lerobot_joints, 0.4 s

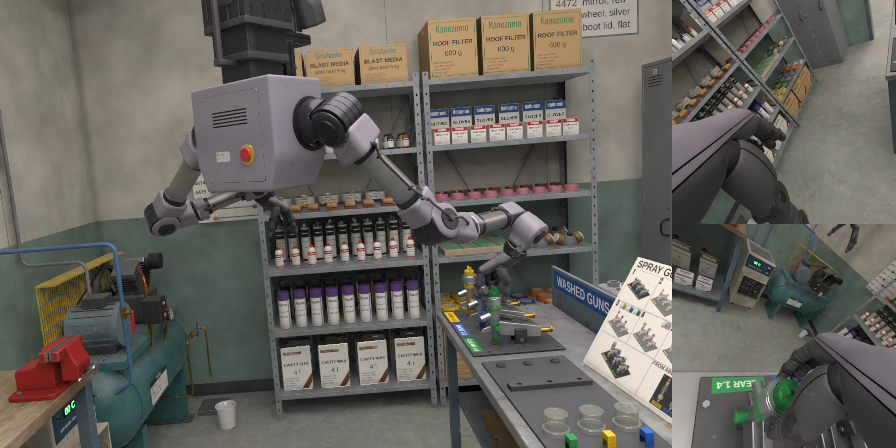R joints 29 23 60 55 -100 -100, 494 -372 142, 0 -1 -100, -5 100 -1, 40, tips 14 18 124, 23 73 126, 5 73 126, -11 40 66, -27 38 59. L joints -15 48 137 28 -76 34, 401 362 323, 0 0 -100, -100 0 0, 96, tips 15 12 123, 26 -105 124, 5 -106 125, -16 -106 122, -40 -102 103. Torso joints 694. Base. Camera -932 -1012 583, 76 64 -13, 64 -77 -8
{"right_j1.pos": 29.3, "right_j2.pos": 22.6, "right_j3.pos": 60.5, "right_j4.pos": 55.5, "right_j5.pos": -99.8, "right_j6.pos": -100.1, "right_grip.pos": 42, "right_thumb_x.pos": 14.3, "right_thumb_y.pos": 17.8, "right_thumb_z.pos": 124.4, "right_index_x.pos": 22.8, "right_index_y.pos": 73.2, "right_index_z.pos": 125.9, "right_middle_x.pos": 5.0, "right_middle_y.pos": 72.9, "right_middle_z.pos": 125.9, "right_ring_x.pos": -11.3, "right_ring_y.pos": 40.3, "right_ring_z.pos": 65.7, "right_little_x.pos": -27.1, "right_little_y.pos": 37.7, "right_little_z.pos": 59.1, "left_j1.pos": -15.4, "left_j2.pos": 47.7, "left_j3.pos": 137.1, "left_j4.pos": 27.8, "left_j5.pos": -76.2, "left_j6.pos": 34.0, "left_grip.pos": 100, "left_thumb_x.pos": 15.0, "left_thumb_y.pos": 12.0, "left_thumb_z.pos": 123.1, "left_index_x.pos": 25.9, "left_index_y.pos": -105.4, "left_index_z.pos": 124.4, "left_middle_x.pos": 5.0, "left_middle_y.pos": -106.2, "left_middle_z.pos": 125.3, "left_ring_x.pos": -16.1, "left_ring_y.pos": -106.3, "left_ring_z.pos": 121.7, "left_little_x.pos": -39.7, "left_little_y.pos": -102.0, "left_little_z.pos": 103.2, "t1.pos": 694.0, "forward.pos": 0.0, "left.pos": 0.0, "turn_left.pos": 0.0}

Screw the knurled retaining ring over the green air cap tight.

{"right_j1.pos": 8.5, "right_j2.pos": 26.8, "right_j3.pos": 87.6, "right_j4.pos": 52.5, "right_j5.pos": -69.8, "right_j6.pos": -46.9, "right_grip.pos": 24, "right_thumb_x.pos": 17.3, "right_thumb_y.pos": 49.8, "right_thumb_z.pos": 115.4, "right_index_x.pos": 20.8, "right_index_y.pos": 53.7, "right_index_z.pos": 120.7, "right_middle_x.pos": 5.0, "right_middle_y.pos": 55.2, "right_middle_z.pos": 119.4, "right_ring_x.pos": -11.4, "right_ring_y.pos": 40.4, "right_ring_z.pos": 60.4, "right_little_x.pos": -27.1, "right_little_y.pos": 37.7, "right_little_z.pos": 54.9, "left_j1.pos": -15.3, "left_j2.pos": 47.5, "left_j3.pos": 137.1, "left_j4.pos": 27.6, "left_j5.pos": -76.4, "left_j6.pos": 33.8, "left_grip.pos": 100, "left_thumb_x.pos": 15.0, "left_thumb_y.pos": 12.0, "left_thumb_z.pos": 123.1, "left_index_x.pos": 25.9, "left_index_y.pos": -105.4, "left_index_z.pos": 124.4, "left_middle_x.pos": 5.0, "left_middle_y.pos": -106.2, "left_middle_z.pos": 125.3, "left_ring_x.pos": -16.1, "left_ring_y.pos": -106.3, "left_ring_z.pos": 121.7, "left_little_x.pos": -39.7, "left_little_y.pos": -102.0, "left_little_z.pos": 103.2, "t1.pos": 694.0, "forward.pos": 0.1, "left.pos": 0.0, "turn_left.pos": 0.0}
